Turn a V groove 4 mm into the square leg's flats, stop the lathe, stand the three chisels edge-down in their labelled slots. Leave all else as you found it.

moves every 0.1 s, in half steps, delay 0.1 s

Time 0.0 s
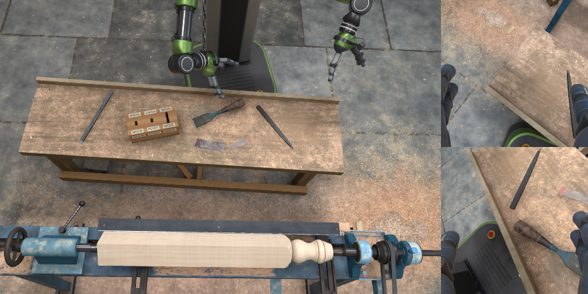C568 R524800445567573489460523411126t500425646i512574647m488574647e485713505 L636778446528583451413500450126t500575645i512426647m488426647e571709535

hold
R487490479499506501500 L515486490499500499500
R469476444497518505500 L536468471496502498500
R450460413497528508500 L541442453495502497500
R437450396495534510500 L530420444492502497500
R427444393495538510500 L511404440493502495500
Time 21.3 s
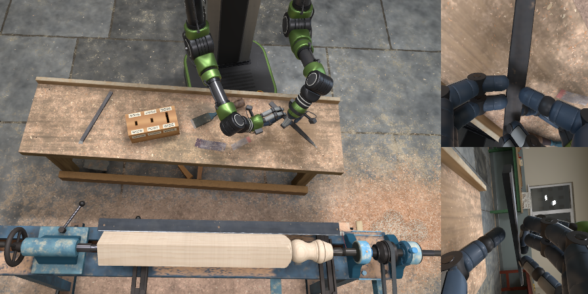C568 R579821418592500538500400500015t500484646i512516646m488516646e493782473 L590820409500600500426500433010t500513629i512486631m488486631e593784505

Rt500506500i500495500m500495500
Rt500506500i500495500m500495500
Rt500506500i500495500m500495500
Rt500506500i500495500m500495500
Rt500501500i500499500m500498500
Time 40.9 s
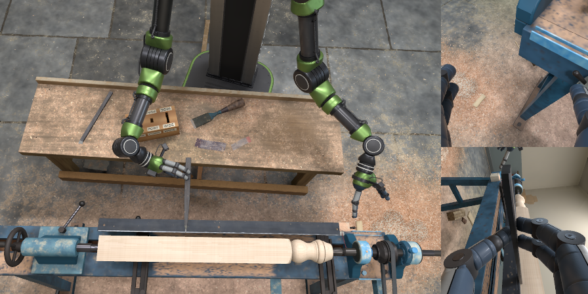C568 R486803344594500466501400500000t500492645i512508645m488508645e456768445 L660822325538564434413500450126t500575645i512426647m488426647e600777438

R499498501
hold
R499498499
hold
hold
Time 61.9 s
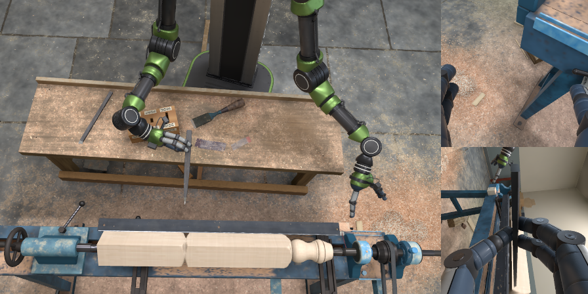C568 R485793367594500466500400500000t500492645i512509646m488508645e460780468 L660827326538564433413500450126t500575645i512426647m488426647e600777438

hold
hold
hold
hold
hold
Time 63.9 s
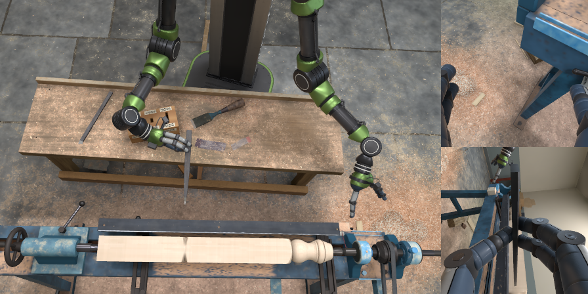C568 R485793367594500466500400500000t500492645i512509646m488508645e460780468 L660827326538564433413500450126t500575645i512426647m488426647e600777438

hold
hold
hold
R516492510512506492500 L464478511500506500500
R534486518522514486500 L425458518500510500500
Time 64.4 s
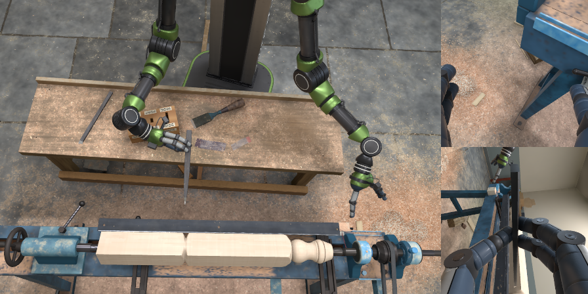C568 R486793367594500465500400499000t500492645i512509646m488508645e461780468 L659827326538564433413500451126t500575645i512426647m488426647e600777439

R549482526532520479500 L394442525503516500500
R553480530538524477500 L381434528503516500500
R556480530540524476500 L378432531503518500500
R556480530540524476500 L376434529501518501500
R558480529540522476500 L376434529501518501500
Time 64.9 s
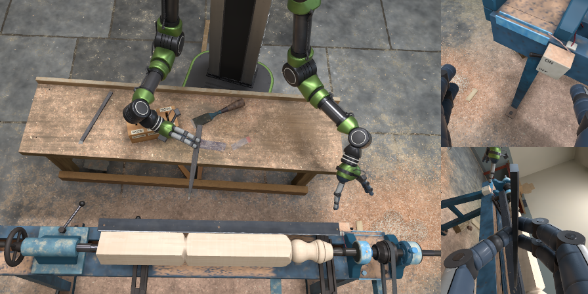C568 R497789372587497450482405474000t500492645i512509646m488508645e465783477 L635814332529566431408500461126t500575645i512426647m488426647e589782449

R556480530540522476500 L375434528501518501500
R556480530540522476500 L376434529504518502500
R556478530540524476500 L376434529504518502500
R558478529540524476500 L376432529504518502500
R559478531540524476500 L375432528503520500500
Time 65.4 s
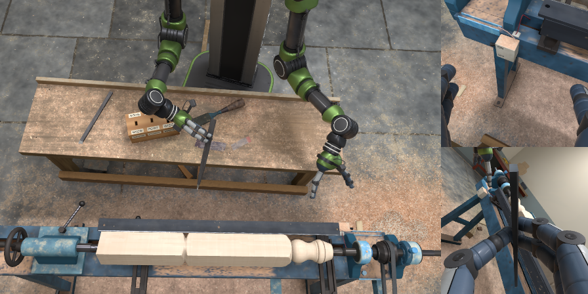C568 R508786377577500436462420454000t500492645i512509646m488508645e469784488 L611802337521567429404501472126t500575645i512426647m488426647e582784457

R558478529538524474500 L374432529501520501500
R556478530538522474500 L376434529501518501500
R556478530538522474500 L376434529503518503500
R556478530538522477500 L376434529503518500500
R558478529538524477500 L376434529504520502500
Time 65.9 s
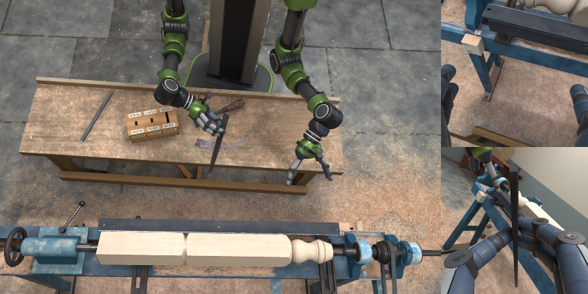C568 R517782381568506427444439444000t500492645i512509646m488508645e470785497 L590790341513569428402501483126t500575645i512426647m488426647e578785461

R558478529540524476500 L376434529503520500500
R558478529540524476500 L376434529503518503500
R558476529540522476500 L375434528501518501500
R558476529540522476500 L375432528503518503500
R558476529540522476500 L382436527501518501500
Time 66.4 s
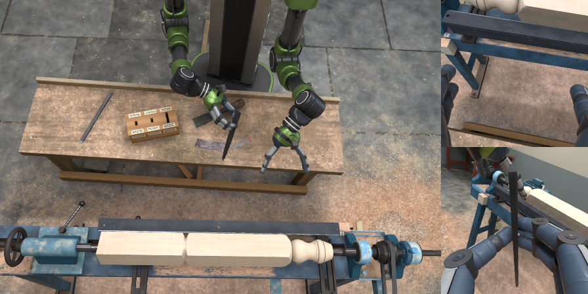C568 R529778386556518419426467441000t500492645i512509646m488508645e469785503 L563777347503570429400500496126t500575645i512426647m488426647e577785460

R558478529540524476500 L412452521501514501500
R558476529538524474500
R558476529538524474500
R556478528537522475500
R540482521528516483500
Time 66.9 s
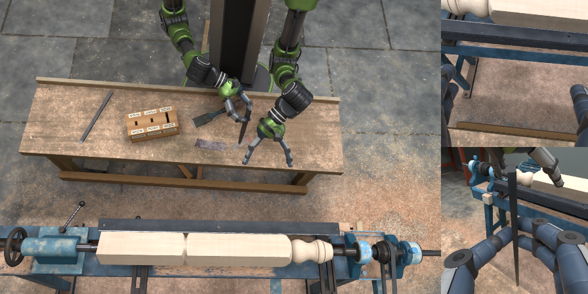C568 R539775391547530417415492448000t500492645i512509646m488508645e467784504 L555772349500570429400500500126t500575645i512426647m488426647e576784457

hold
hold
R503496503
hold
hold
hold
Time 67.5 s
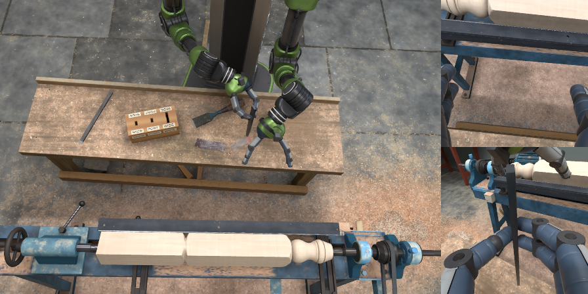C568 R542774392545534418413500451000t500492645i512509646m488508645e467785503 L555772349499570429400500501126t500575645i512426647m488426647e576784457

hold
Ri500477487m500480490
L500500503
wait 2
B500497498
B501489494
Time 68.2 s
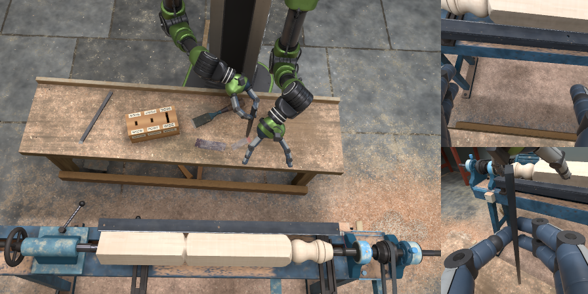C568 R542774392545534418413499452000t500492645i512509646m488509646e467785503 L554773349499570429400500501126t500575645i512426647m488426647e576784458

B502477488
B503464482
R493498504500500497500 B503453476
B503444472
B503437468
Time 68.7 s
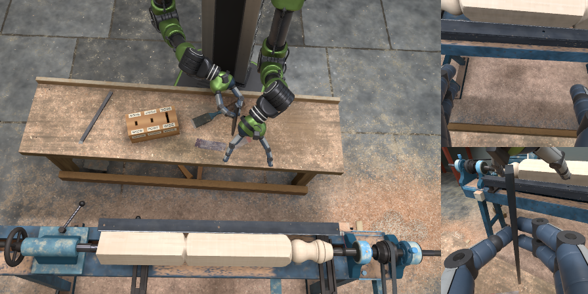C568 R515774396540534415409500458000t500492645i512509646m488509646e448785512 L525773351494570429400500508126t500575645i512426647m488426647e554784459

B504433466
B504432465
B503433465
B503436467
B503441470
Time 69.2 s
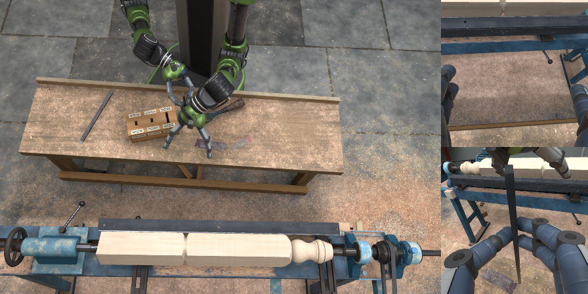C568 R474774405530534411405500468000t500492645i512509646m488509646e417785530 L478773360487570430402500519126t500575645i512426647m488426647e515784464

B503449474
B503459479
B502471485
B501483491
hold
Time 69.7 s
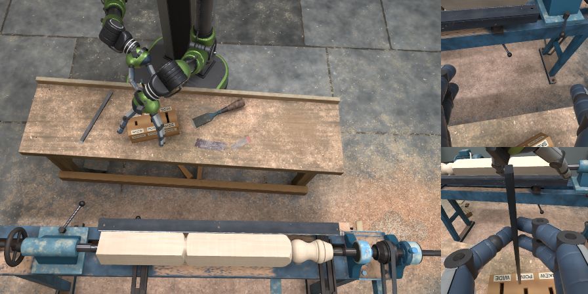C568 R445774415523534409403501475000t500492645i512509646m488509646e400785541 L445772370482570431403500526126t500575645i512426647m488426647e494784469

hold
hold
hold
hold
R498514504
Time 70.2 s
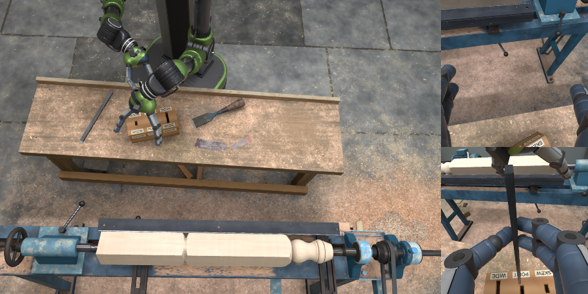C568 R444774415523534409403500476000t500492645i512509646m488509646e400785541 L445773370481570432404500526126t500575645i512426647m488426647e494784469

R500530503499500501500
R501542501500500503500
R500544503
R500540503500500503500
R500532503
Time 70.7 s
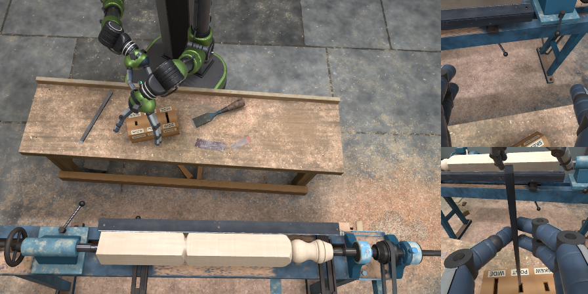C568 R444781415523534409403499476000t500492645i512509646m488509646e400784544 L445773370481570432404500526126t500575645i512426647m488426647e494784469

R500526503
R501520501
R500518503
R500518503
R500518503
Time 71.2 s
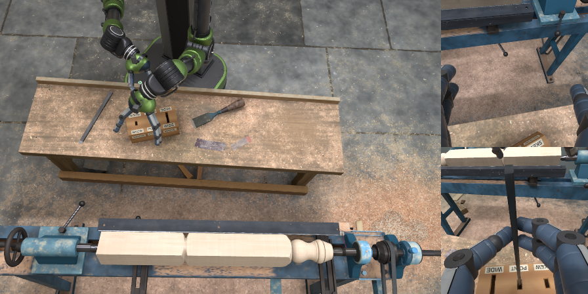C568 R444785415522534409403499476000t500492645i512509646m488509646e400784545 L445773370481570432404500526126t500575645i512426647m488426647e494784469

R500516503
R501512501
hold
hold
hold
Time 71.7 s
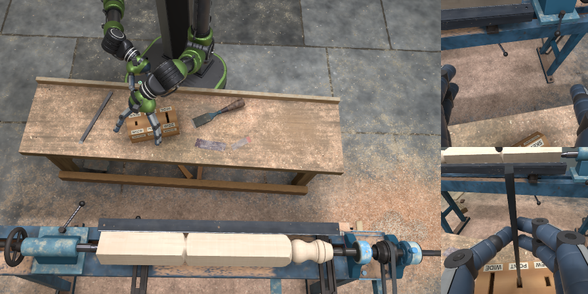C568 R444788415522534409403499476000t500492645i512509646m488509646e400784545 L445773370481570432404500526126t500575645i512426647m488426647e494784469

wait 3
R501498501
hold
hold
R501512501
R501526501
R500540503
R500544503
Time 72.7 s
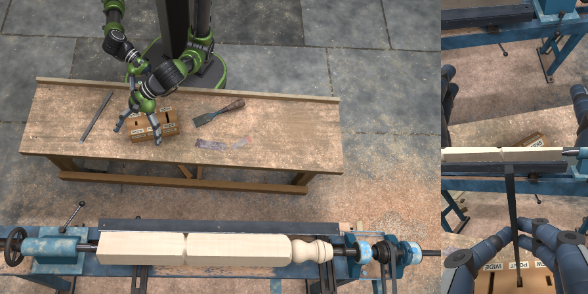C568 R445791415522534409403498476000t500492645i512509646m488509646e400784546 L445773370481570432404500526126t500575645i512426647m488426647e494784469

R500546503
R500544503
R499540501
R499534501
R500526500
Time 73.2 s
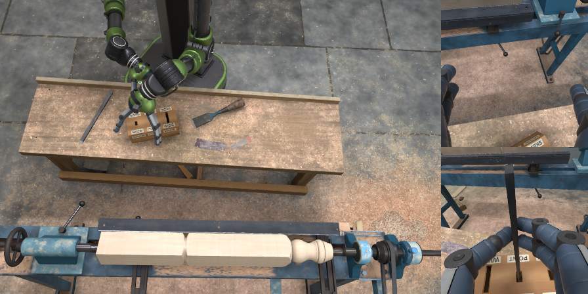C568 R445800415522534409403499476000t500492645i512509646m488509646e399784547 L445773370481570432404500526126t500575645i512426647m488426647e494784469

R501520501
R501514501
R500512503
R500508503
hold
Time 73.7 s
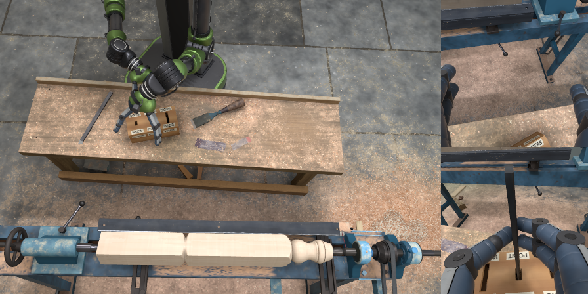C568 R445802415522534409403498476000t500492645i512509646m488509646e399784547 L445772370481570431404500526126t500575645i512426647m488426647e494784469

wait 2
R501504501t500513494i500488494m500489495
R501500501t500499500i500499500m500499500
Rt500499500i500501500m500501500
R500498503t500498500i500502500m500502500
Rt500497500i500504500m500504500
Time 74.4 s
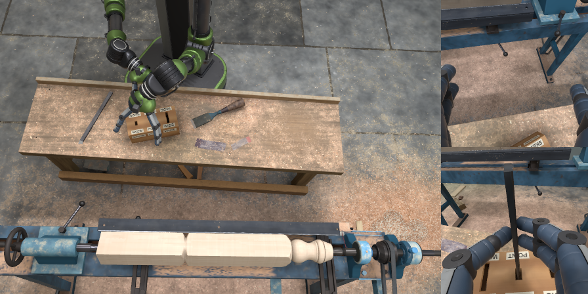C568 R445803415522534409403499476004t500489645i512511646m488511646e399784547 L445773370481570432404500526126t500575645i512426647m488426647e494784469

R500498503t500491500i500508500m500508500
Rt500490500i500509500m500508500
R501498504i500505500
R497498518
R492498536i500501500
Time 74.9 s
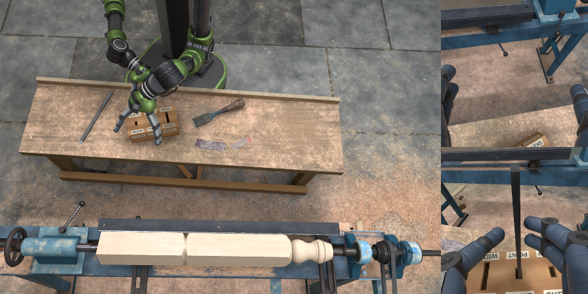C568 R445802416522534409403499476023t500479645i512519646m488519646e399784547 L445773370481570431404500526126t500575645i512426647m488426647e494784469

R488498550
R485496559
R483488566
R483478574
R479464585
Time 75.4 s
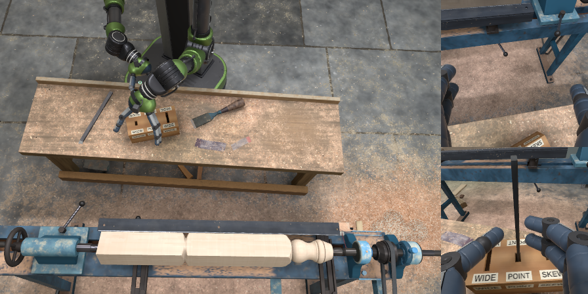C568 R442801426523534409403499476024t500479645i512520646m488519646e398782558 L445773370481570432404500526126t500575645i512426647m488426647e494784469

R480454589
R484460570
hold
hold
hold
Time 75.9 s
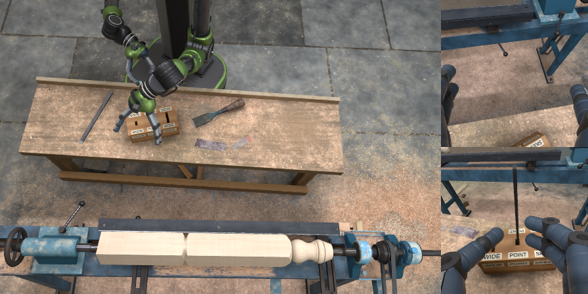C568 R439795438522534409403499476024t500479645i512520646m488519646e396778570 L445773370481570431404500526126t500575645i512426647m488426647e494784469

hold
hold
R470506505491494511500 L473522527509502498500t500495500i500504500m500504500
R440514508481488524500t500504499i500498500m500498500 L445544549519502494500t500487500i500512500m500512500
R413520510474484534500t500500501i500501500m500501500 L421564570526504490500t500488500i500512500
R403522514472482538500t500500501i500500501m500500501 L412572578530504489500t500488500i500511500m500510499
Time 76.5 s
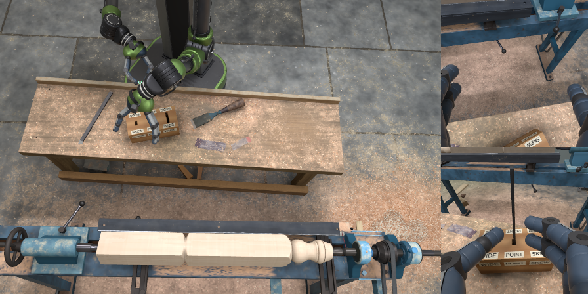C568 R432796439524530408405488472021t500481645i512519646m488519646e401777572 L439778375482576437404500527110t500564646i512437647m488437647e494784471

R401522515471482539500t500499500m500501500 L407574582530504489500t500488500i500511500m500510500
R401522515471482539500 L407576582532504491500t500488500i500511500m500511500
R400522514471480539500i500499500 L406576581532504491500t500488500i500511500m500512500
R399524512471480539500 L406576581532504491500t500488495i500511497m500511498
R399524512472480541500 L406576581532506491500t500488490i500511493m500511493
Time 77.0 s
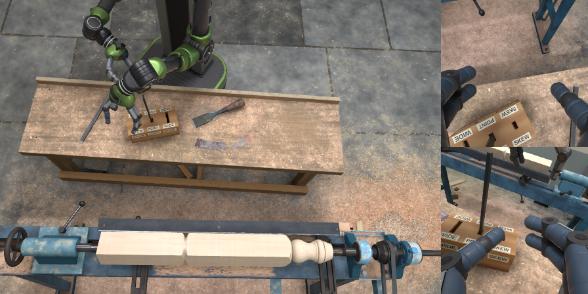C568 R415800441529519406414461466023t500480645i512520647m488520646e415778567 L423791389486587452404501529079t500548645i512451647m488451647e491784471

R399524512470482542500 L407576582530506489500t500487485i500513487m500512487
R399524512472482541500 L407576582532506491500t500488489i500512487m500512487
R399522512471482539500 L407576582532504491500t500489494i500511491m500511491
R397522511471482539500 L407576582532504491500t500490498i500510496m500511496
R397522511469480541500 L407578582532504491500t500494499i500506499m500509499
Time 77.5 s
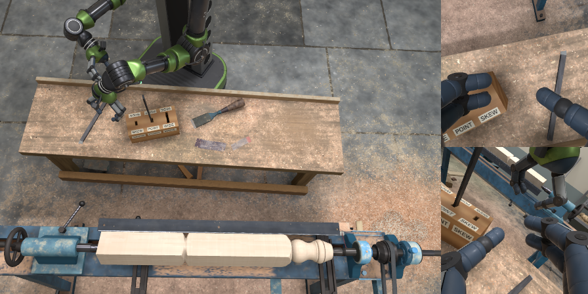C568 R396804443537509408433434466023t500480645i512519647m488520646e419781553 L405807405492596472405501532040t500528630i512471631m488471632e485784468

R397522511470480542500 L407578582532504491500t500495499i500505499m500506499
R399522512470480542500 L406576581532504491500i500501499m500501499
R399522512472482541500 L407576582532504491500t500494497i500504498m500503498
R399522512472482541500 L412572578530504492500t500499500i500501500m500501500
R399522512472482541500 L436554557522504494500t500496498i500503499m500504499
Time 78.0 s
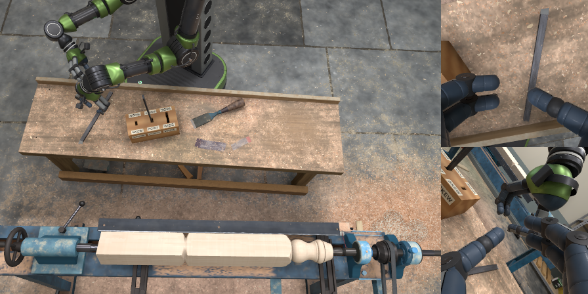C568 R376809445548502412457413475023t500480645i512519647m488520646e410784540 L387822420498600492406501535025t500520628i512478629m488478630e474781464

R400520511472482541500 L463530533t500502501i500501501m500500501
R400520511472482541500 Lt500502501
R400520511472480541500 Lm500499501
R400520511470480542500
R403520511472482538500
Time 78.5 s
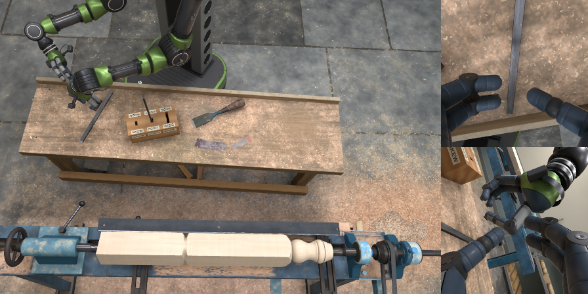C568 R357813447558499419484402489023t500480645i512519647m488520646e395785531 L380827426500600500407501536025t500522629i512479630m488479631e471780463

R430514508480488529500
R460508506
hold
R499500501498498504500
R500498500
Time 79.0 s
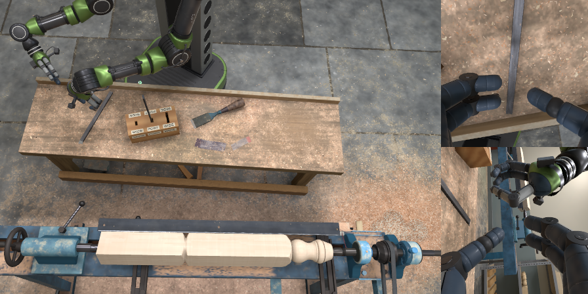C568 R346816449564500423500400500023t500480645i512519647m488520646e388784528 L380827426500600500407500536026t500522629i512479630m488479631e471780463

hold
hold
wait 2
R503498500
R504498499 L503498500
hold
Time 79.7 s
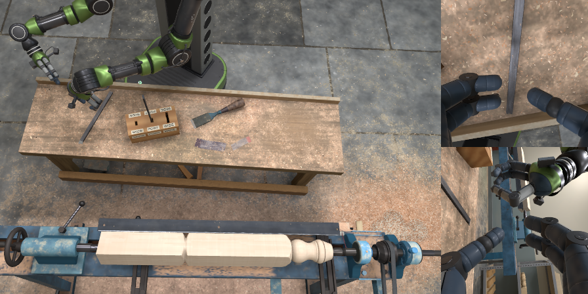C568 R346815449564500423500400500023t500480645i512519647m488520646e387783528 L380827426500600500407500536026t500522629i512479630m488479631e471780463

hold
L503500500
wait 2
L504544502
L503588503
L504624504
